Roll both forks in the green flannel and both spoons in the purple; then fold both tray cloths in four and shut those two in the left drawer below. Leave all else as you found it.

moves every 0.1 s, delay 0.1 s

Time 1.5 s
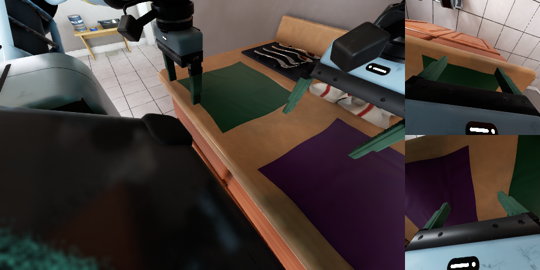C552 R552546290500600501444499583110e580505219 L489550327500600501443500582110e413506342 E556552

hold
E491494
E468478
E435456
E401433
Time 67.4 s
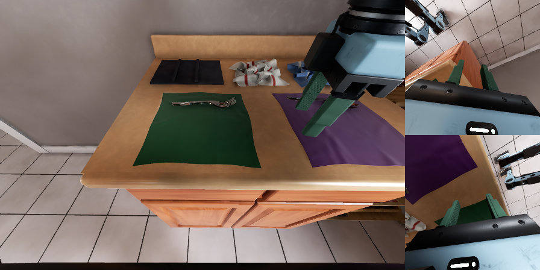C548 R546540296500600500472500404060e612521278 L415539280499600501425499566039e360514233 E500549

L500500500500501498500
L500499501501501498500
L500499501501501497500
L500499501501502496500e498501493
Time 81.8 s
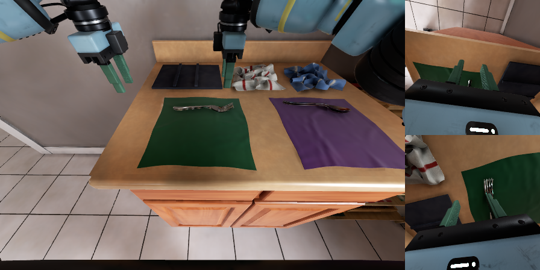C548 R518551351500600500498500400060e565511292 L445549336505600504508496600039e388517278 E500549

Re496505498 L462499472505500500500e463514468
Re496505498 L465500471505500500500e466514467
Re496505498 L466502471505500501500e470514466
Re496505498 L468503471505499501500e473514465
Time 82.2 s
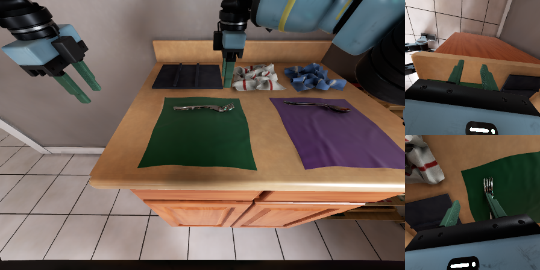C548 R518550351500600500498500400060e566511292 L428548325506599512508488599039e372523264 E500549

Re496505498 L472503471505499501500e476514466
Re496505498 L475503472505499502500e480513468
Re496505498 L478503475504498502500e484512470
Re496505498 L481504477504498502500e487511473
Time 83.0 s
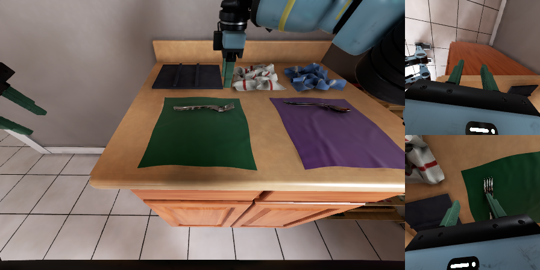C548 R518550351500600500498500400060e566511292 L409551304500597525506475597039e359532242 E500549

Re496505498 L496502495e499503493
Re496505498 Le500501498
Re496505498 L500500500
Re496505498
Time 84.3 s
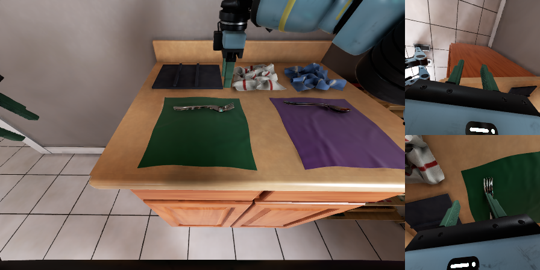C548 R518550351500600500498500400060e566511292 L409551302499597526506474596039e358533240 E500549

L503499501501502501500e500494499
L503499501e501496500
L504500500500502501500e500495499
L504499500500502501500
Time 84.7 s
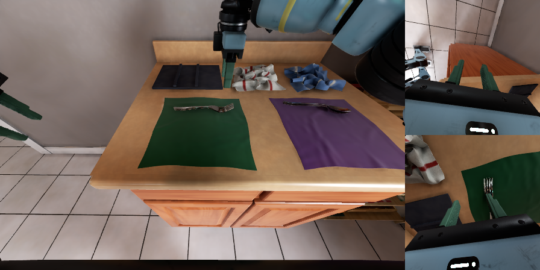C548 R518551351500600500498500400060e566511292 L410551303498596527509474596039e358530240 E500549

L504498501501502501500
L504499500501502501500e501493499
L504499500501503501500
L504499500501503501500e500489497
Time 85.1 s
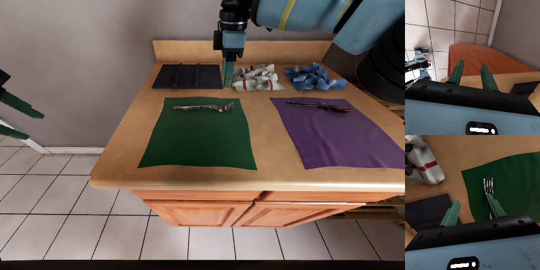C548 R518550351500600500498500400060e566511292 L412550303498596528513472595039e359528240 E500549

Re500500500 L504500499501502502500e501488496
L504499499501502502500e501488496
L503499499500502502500e501491496
L503497500501502501500e501488495
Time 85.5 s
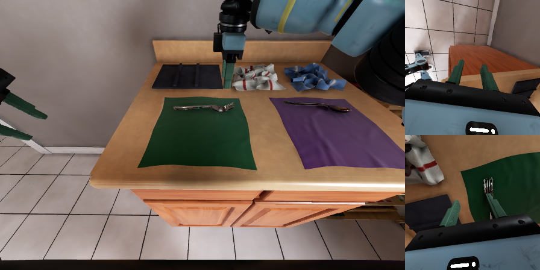C548 R518550351500600500498500400060e566511292 L413549302496595529517472594039e359523238 E500549

L501499498501502501500e500490494
L501499498501502502500e500489493
L500501497e500490492
L499500497501501501500e501490491
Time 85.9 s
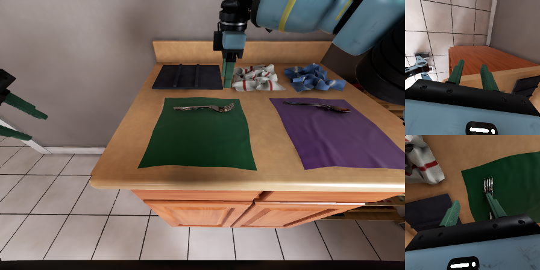C548 R518551351500600500498500400060e566511292 L413549301494595531519471594039e359518236 E500549

L498499497501501501500e500489490
L497500497501501501500e501490490
L497500497501500501500e501490488
L496500496e500491487
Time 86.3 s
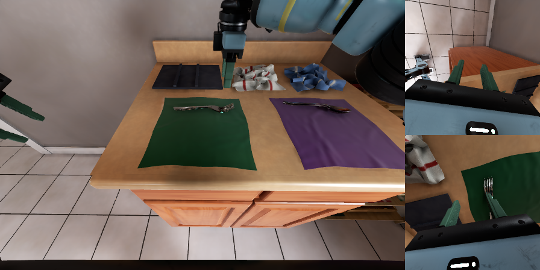C548 R518550351500600500498500400060e566511292 L412549300492594532521470593039e360514231 E500549

L495500495e500492487
L495501495501499500500e500493486
L494501495e500494486
L494500495501499499500e500495485
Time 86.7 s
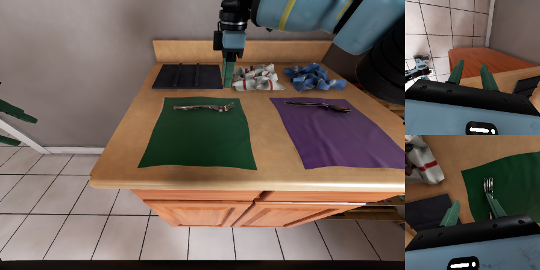C548 R518550351500600500498500400060e566511292 L409549298492594534519469593039e360511225 E500549

L494501495501498499500e499495484
L493502494501498499500e500497484
L493502494501498498500e499499484
L494502494501498498500e499499484
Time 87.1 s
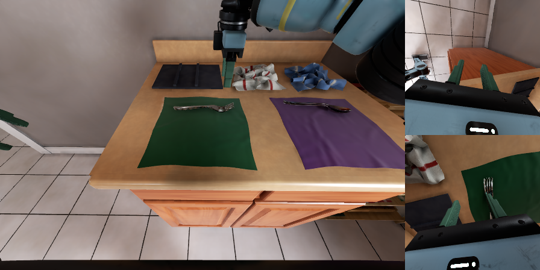C548 R518550351500600500498500400060e566511292 L406550295493593535516467593039e359510218 E500549

L494502495501498497500e500499484
L494503495501498497500e500500485
L495502495502498497500e499501486
L495502495501499498500e500502486
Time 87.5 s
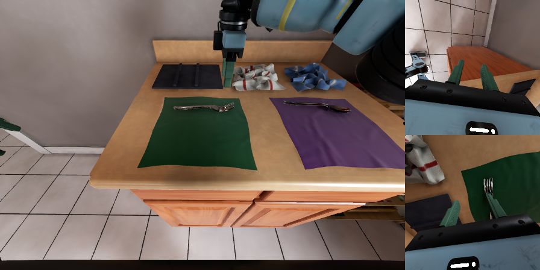C548 R518551351500600500498500400060e566511292 L403551293496593537511464592039e359511212 E500549

L496503495501499497500e500503487
L496503496501498497500e500504488
L497502496501498497500e499503489
L497504496501499497500e499504490
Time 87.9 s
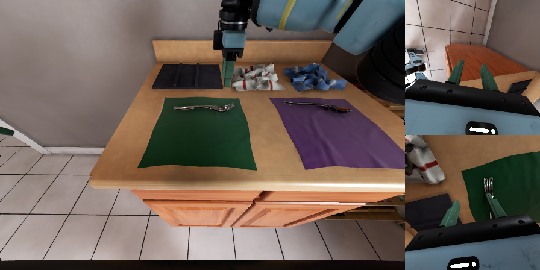C548 R518550351500600500498500400060e566511292 L401552291499592538507462592039e359512207 E500549

L498502497501499497500e500504490
L499503497501499497500e500504492
L499502497501499498500e500504493
L498501498501499498500e499504494
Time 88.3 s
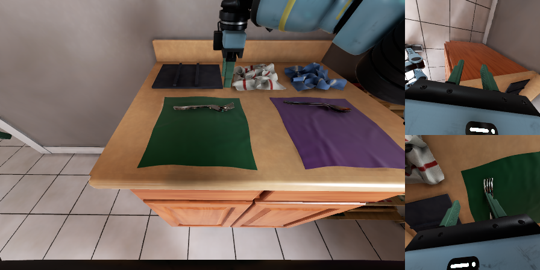C548 R518550351500600500498500400060e566511292 L400553290502592540504460591039e359513203 E500549

L499502498
L500501499501500498500
L500501499
L499500499
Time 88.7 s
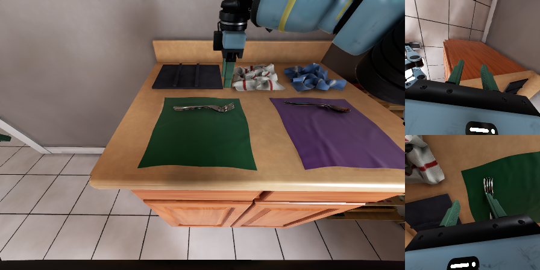C548 R518550351500600500498500400060e566511292 L400554289504591541503459591039e359514201 E500549

hold
L500501500
hold
hold
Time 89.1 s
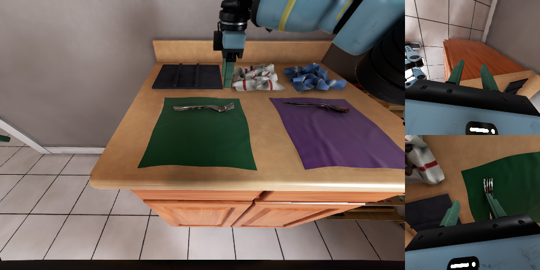C548 R518550351500600500498500400060e566511292 L400554289504591541503459591039e359514200 E500549

hold
Le498504502
L501500502500499499500
L502500505500499497500e496512508
L504501508501500496500e494519513
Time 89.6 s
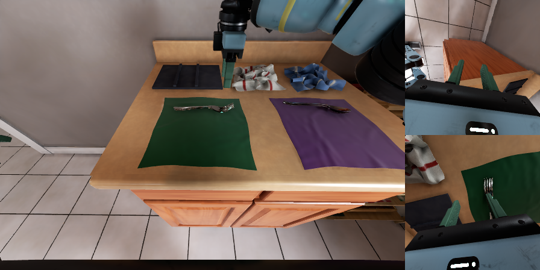C548 R518551351500600500498500400060e566511292 L400554290505591541501459591039e358517202 E500549

L506501510502501496500e492525517
L508501513502500495500e492527522
L511501515501501495500e493530528
L514499518501501495500e496530534
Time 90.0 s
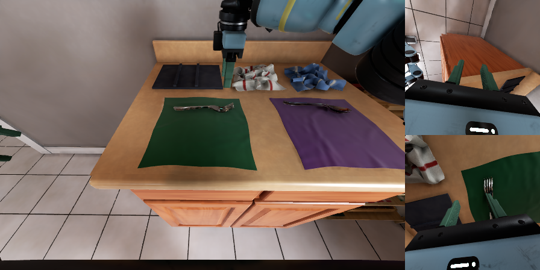C548 R518551351500600500498500400060e566511292 L403555294512589543498457590039e354529212 E500549

L517498519501502495500e498529537
L519497519501502496500
L521496518501502497500
L521495517501503498500
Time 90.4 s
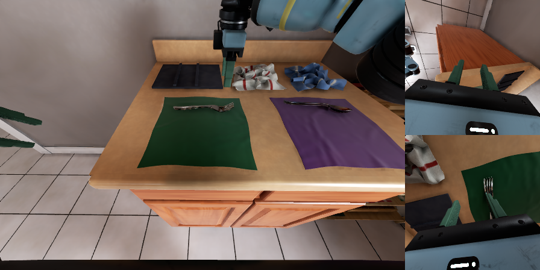C548 R518550351500600500498500400060e566511292 L410553302519588544498456590039e355543230 E500549

L520494514501503499500e506499526
L518494511501502500500e504490517
L514494508502501500500
L510498506501501500500
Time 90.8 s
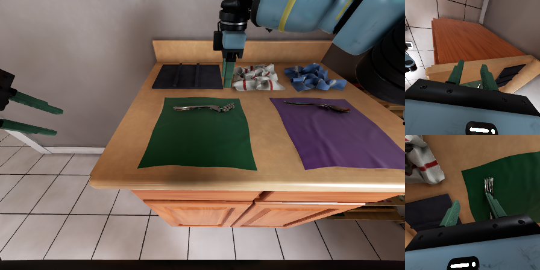C548 R518551351500600500498500400060e566511292 L418552308522587544500455589039e358544241 E500549

L504499503
hold
hold
hold
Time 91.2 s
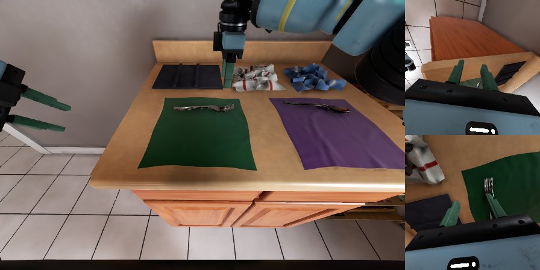C548 R518551351500600500498500400060e566511292 L420551309522587545501454589039e359545243 E500549

hold
R500500500500500500489e499504500 L506500504499500501500e506509517
R500501500500500500488 L512500509498500501500
R500503501 L519500515496500502500
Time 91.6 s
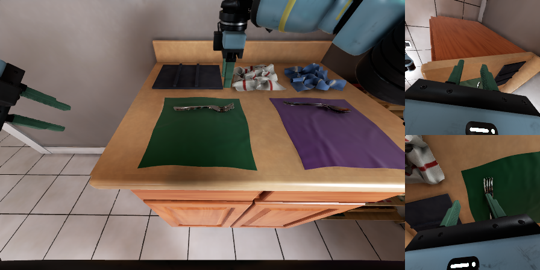C548 R518549351500600500498500400048e566511292 L422550310522587544501455589039e362545249 E500549

R500501501 L523499518495499504497e521496540
R500503500 L527501519495499505500e522490538
R500504500500500500496 L528501520495499505500e523483534
R499504500 L529501521494499504500e524478531
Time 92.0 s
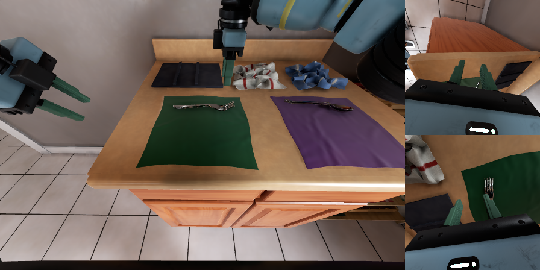C548 R518550351500600500498500400044e566511292 L432550317517591537502462593036e371541265 E500549

R499503500 L530500522494499504500e525478529
R499504500 L530501522494499504500e529476528
R500503500500500500496 L529501522495499505497e530474525
R500503500 L529501521495498504500e532478524
